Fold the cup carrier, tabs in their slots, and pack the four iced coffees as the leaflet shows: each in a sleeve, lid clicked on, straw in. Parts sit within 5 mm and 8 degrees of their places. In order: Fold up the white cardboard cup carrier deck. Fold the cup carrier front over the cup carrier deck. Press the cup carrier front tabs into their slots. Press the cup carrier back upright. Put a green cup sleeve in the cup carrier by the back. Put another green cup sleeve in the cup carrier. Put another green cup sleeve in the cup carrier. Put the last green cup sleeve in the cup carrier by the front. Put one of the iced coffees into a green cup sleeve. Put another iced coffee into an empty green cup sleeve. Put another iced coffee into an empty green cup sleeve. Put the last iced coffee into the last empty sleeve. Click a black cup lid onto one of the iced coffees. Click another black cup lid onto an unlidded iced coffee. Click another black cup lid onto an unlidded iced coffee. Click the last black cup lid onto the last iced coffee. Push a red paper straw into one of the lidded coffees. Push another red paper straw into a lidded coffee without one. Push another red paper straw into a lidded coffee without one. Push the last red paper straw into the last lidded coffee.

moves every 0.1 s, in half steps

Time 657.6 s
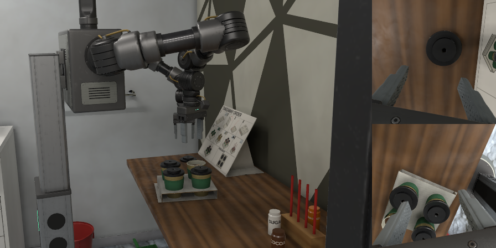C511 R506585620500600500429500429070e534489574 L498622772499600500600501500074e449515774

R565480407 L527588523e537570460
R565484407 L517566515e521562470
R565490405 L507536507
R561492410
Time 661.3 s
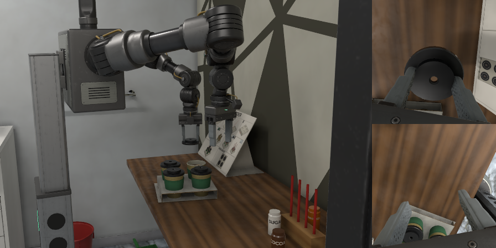C511 R527581589500600500429500429070e524488534 L505613735501600500600499500054e462514763

L508486389e549496446
L507488387e550498440
L508488389e552500432
L509490386e550506426
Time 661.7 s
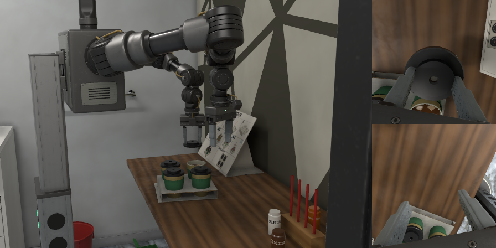C511 R527581589500600500429499429070e524488534 L507610710500600500600500500054e472514751

L510494388e546504424
L506498390
L507498391
L506498409
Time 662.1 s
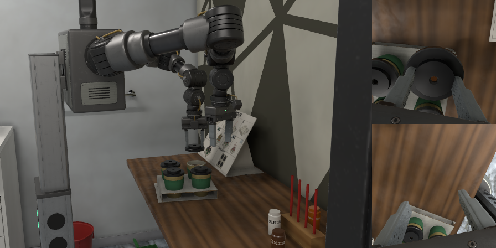C511 R527581589500600500429500429070e524488534 L508609690500600500600500500054e481515735

L505498433
R498500501 L501498464
L500500488
hold
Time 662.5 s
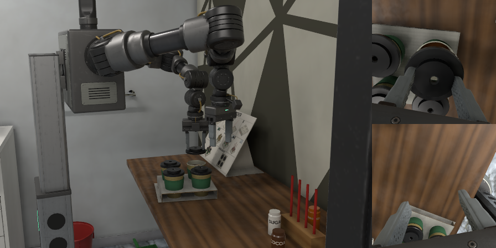C511 R527581589500600500429500429070e524488534 L509609678500600500600500500054e484516727

hold
hold
L501524502
L501546502
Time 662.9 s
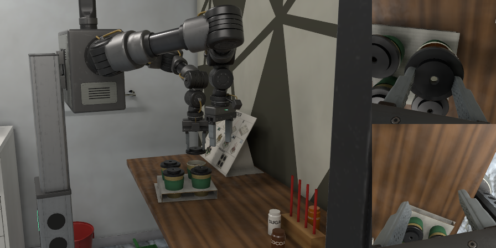C511 R527581589500600500429500429070e524488534 L509611678500600500600500500054e484517727

L501556502
L501546502
L499534503
L498524501
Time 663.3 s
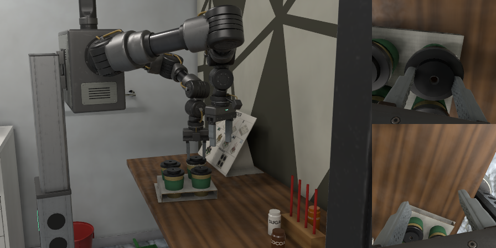C511 R527581590500600500429500429070e524488534 L510620679500600500600500500054e483524726

L499518498
L499516498
hold
L501506502
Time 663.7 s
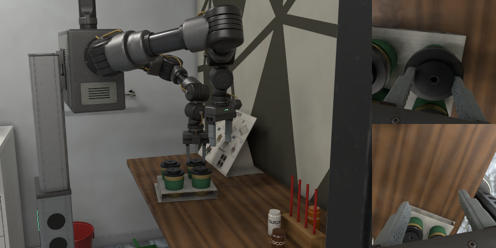C511 R527581589500600500429500429070e524488534 L509623678500600500600500500054e483526725

hold
hold
L500500500500500500500
hold
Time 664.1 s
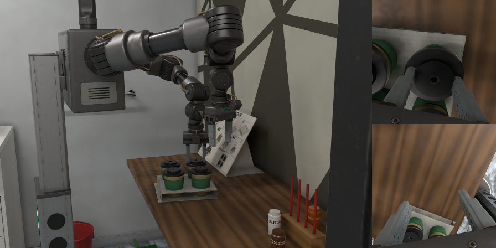C511 R527581589500600500429500429070e524488534 L509623678500600500600500500054e483526725

hold
hold
L500500500500500500516
hold
hold
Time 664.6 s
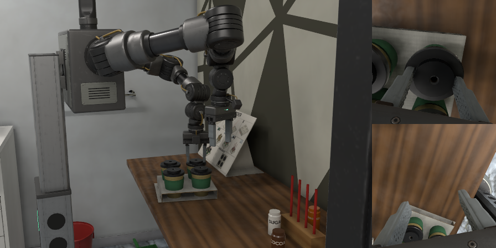C511 R527581589500600500429500429070e524488534 L509623678500600500600500500065e483526725

hold
R502500499500500500460 L500498500
R516500488 L499478503
R537500472 L498452504
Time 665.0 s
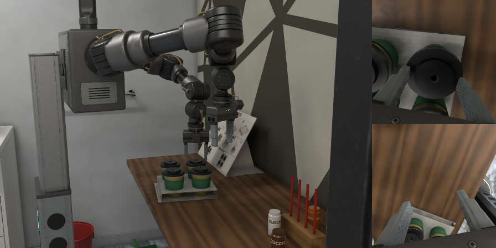C511 R529581588500600500429499429059e524488533 L510620679500600500600500500070e483525725

R561500457 L493422511
R578500444 L485402521e496410535
R585498437 L475396539e490400549
R589498435 L463404558e476396560
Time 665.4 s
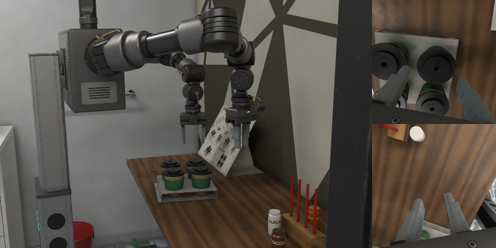C511 R545581576499600500429499429030e521490527 L506601684500600500600500500070e482510732

R590500436 L452420575e461408574
R591498438e498498497 L446430586
R590502436e504498507 L440446592
R591502438 L440458597
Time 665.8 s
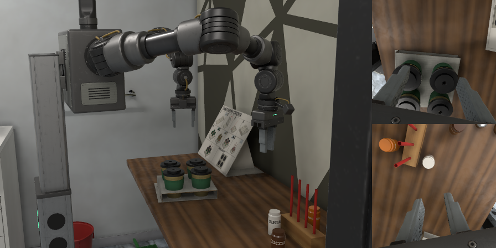C511 R563581563499600500429499429030e520490526 L495588701501600500600499500070e473494749

R590510436 L437468599
R590514436 L436474601
R587526439 L435480603
R581536444 L436486601
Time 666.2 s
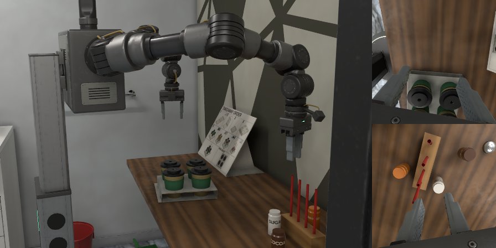C511 R581585550499600500429499429030e525494533 L482583722500600500600500500070e456490767

R561546457 L435490603e398492571
R537548477e519550530 L437492599
R515536490e510538512 L443496586
R504516495 L454498566
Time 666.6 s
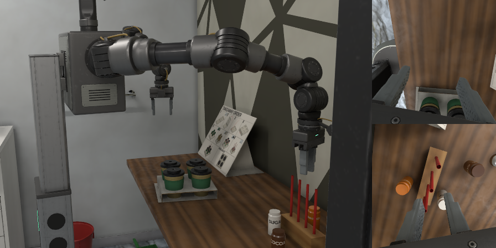C511 R588593546499600500429499429030e529503541 L471582740500600500600500500070e434491781

R502500499501500497500 L475496539
R500502500
hold
hold
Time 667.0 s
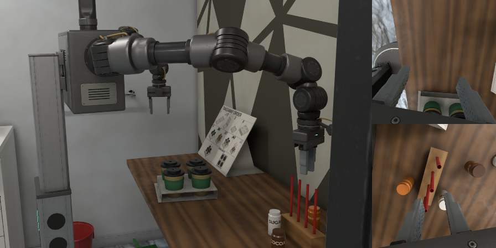C511 R588593546500600500430500429030e529503541 L469581744500600500600500500070e429491783

hold
R503522501
R504544502
R504558502
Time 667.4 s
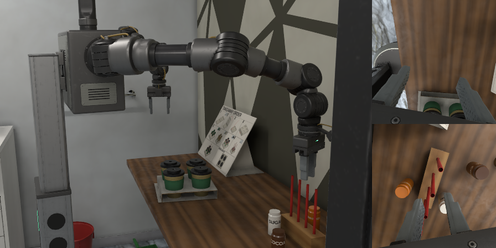C511 R588599546500600500429500429030e530506542 L468581744500600500600500500070e429491783

R506554501e508548521
R504548500e507546519
R499542498e504536514
R498528501e503520508
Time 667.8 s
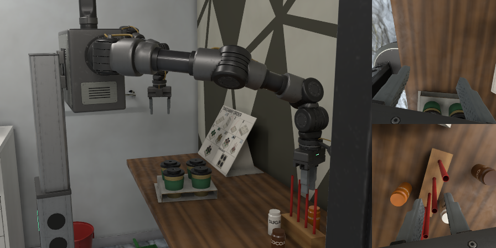C511 R589608546500600500430500429030e531515546 L469581744500600500600500500070e429490783

Re501504502
hold
R500498500500500500470
hold
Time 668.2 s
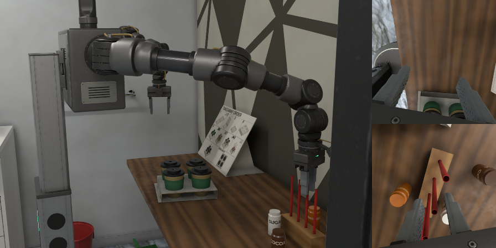C511 R589609546500600500430500429030e531515547 L469581744500600500600500500070e429490783

hold
hold
hold
hold
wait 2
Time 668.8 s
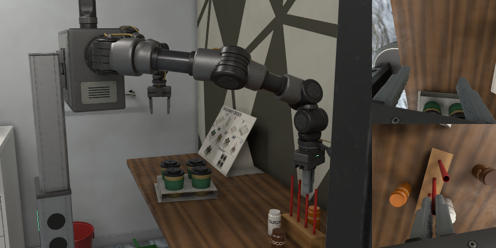C511 R589609546500600500430500429006e531515547 L469581744500600500600500500070e429490783

R500474500
R500444500
R500414500
R494400501
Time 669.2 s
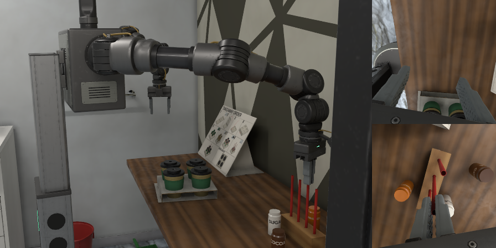C511 R589599546500600500430500429006e530509544 L469581744500600500600500500070e429490783

R476402510
R454412522
R431432534
R417448545e462450439
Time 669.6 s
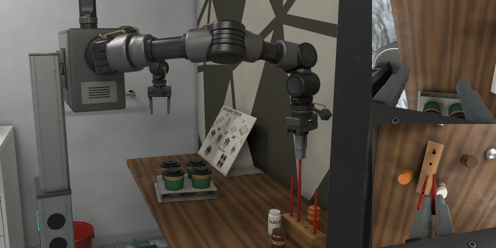C511 R581582550501600500429500429006e525497532 L469581744500600500600500500070e429490783

R407464551e464456450
R401474557e470462464
R402482562e479478473
R404488565e486488481
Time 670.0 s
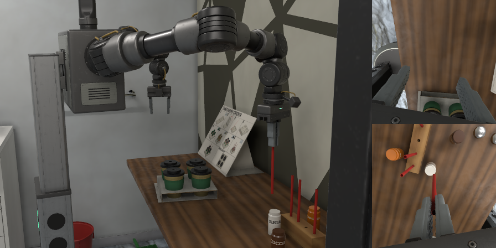C511 R562575561501600499430500429006e518489523 L469581744500600500600500500070e429490783

R407492566e493484497
R408494567e500474512
R407498570
R408500575
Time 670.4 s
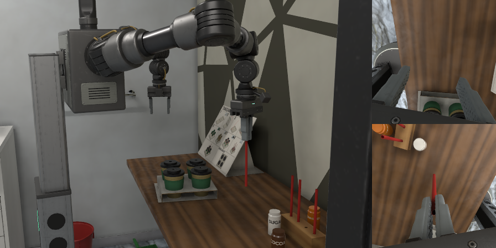C511 R544574574501600500430501429006e517485524 L469581744500600500600500500070e429490783

R411500577
R415500579
R418502580e531482572 L500500500
R420504583e534480585
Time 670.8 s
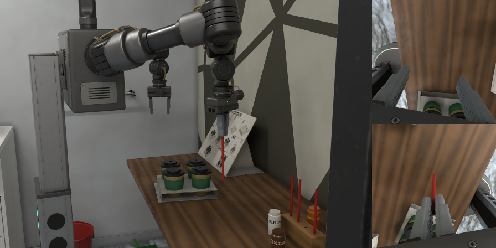C511 R529574588501600500430501429006e523483534 L469581744500600500600500500070e429490783

R419502586499500503500e535480601
R422502589e534484614
R425500592e529486621
R430500591e520488627
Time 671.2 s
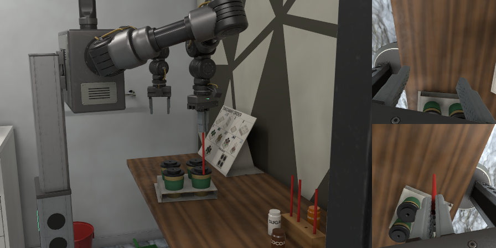C511 R512574608501600499430500429006e529479556 L469581744500600500600500500070e429490783

R431500593e512488632
R433502592e501490634
R435502595e495490631
R439500598
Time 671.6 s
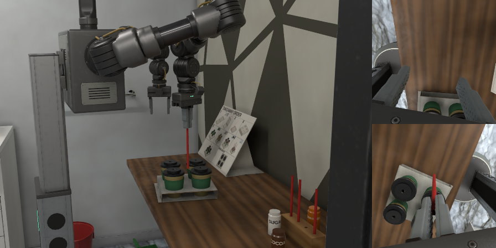C511 R498574627500600499430500429006e530476584 L469581744500600500600500500070e429490783

R442502596
R447508592
R460516575
R474522549
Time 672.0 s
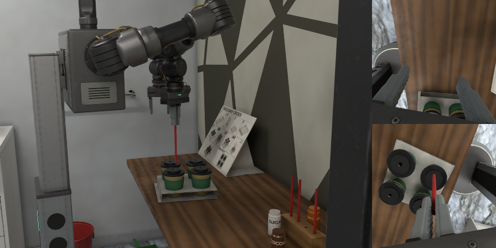C511 R488576645500600499430499429006e525478606 L469582744500600500600500500070e429490783

R487516525
hold
hold
R501500497
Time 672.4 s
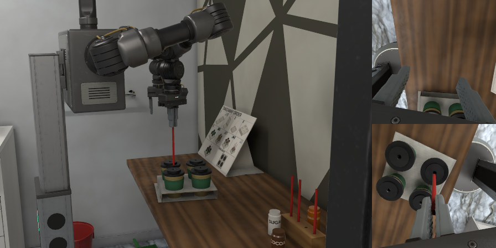C511 R486578648500600500429500429006e525480610 L469581744500600500600500500070e429490783

hold
R500506500
R501514497
R500522496
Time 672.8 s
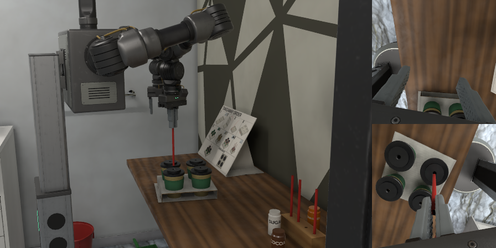C511 R486579648500600500430500429006e525481610 L469581744500600500600500500070e429490783

R500524496
R501522497
R500522500
R500530500e503522508
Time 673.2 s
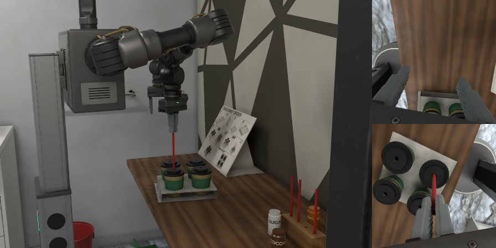C511 R486584647500600500430500429006e526486611 L469581744500600500600500500070e429490783

R499546498e505536508
R500562500e504552514
R500572500
R500572500
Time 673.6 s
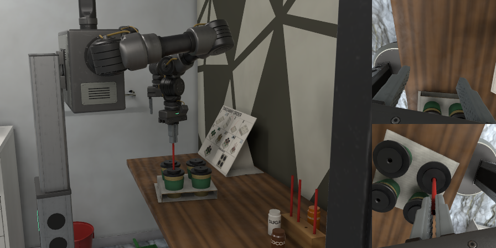C511 R486596647500600499430499429006e526495614 L469581744500600500600500500070e429490783

R500568500
R499556498
R499542498502500499500
R499524498
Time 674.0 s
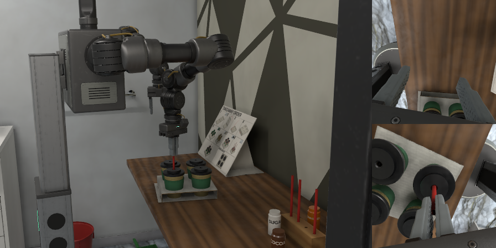C511 R486607647500600500430500429006e527506615 L469581744500600500600500500070e429490783

R500512500
hold
hold
hold
R500498500500500500518
